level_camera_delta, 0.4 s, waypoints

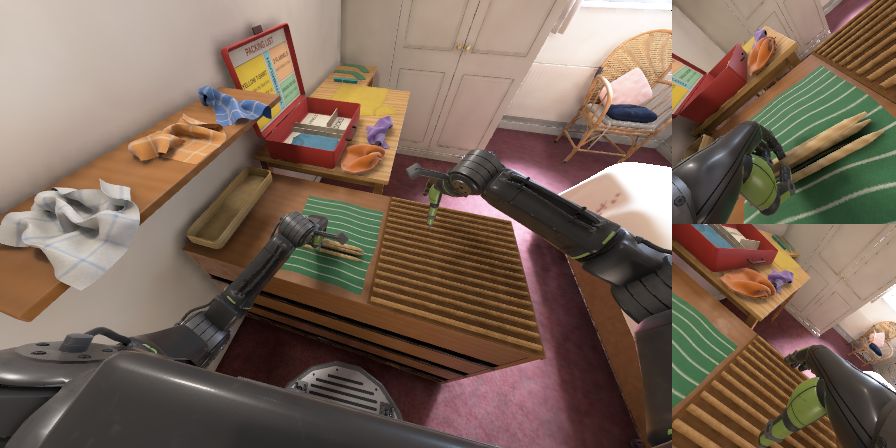R 259 448 438, 0 100 0, 21 0 98, 96, tips 15 -12 123, 21 106 124, 4 106 125, -13 107 122, -28 104 102. L -50 589 418, 0 100 3, -23 2 -97, 1, tips 17 -34 106, 18 -57 108, 7 -44 64, -10 -42 57, -22 -41 52. Base. Head 12 50. Camera 1316, 0 77 64, 100 0 0

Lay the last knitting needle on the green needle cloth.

R500500500 L508506498500507500499t500498499i500504498m500500500r500500500l500500500 B500500500 E499500
